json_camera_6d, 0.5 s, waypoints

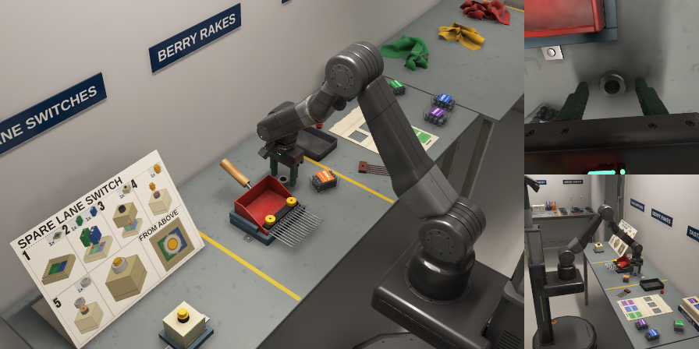R 66 8 1751, 0 75 66, -77 -42 48, 62. Base. Camera 1183, 0 -75 -66
{"arm": {"position": [0.066, 0.008, 1.751], "rotation": [-0.644, 0.504, -0.576, -0.765, -0.424, 0.484], "gripper": 0.062}, "base": [0.000, 0.000, 0.000]}

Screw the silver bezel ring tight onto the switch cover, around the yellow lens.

{"arm": {"position": [0.066, 0.014, 1.757], "rotation": [-0.644, 0.503, -0.576, -0.765, -0.426, 0.483], "gripper": 0.022}, "base": [0.000, 0.000, 0.000]}
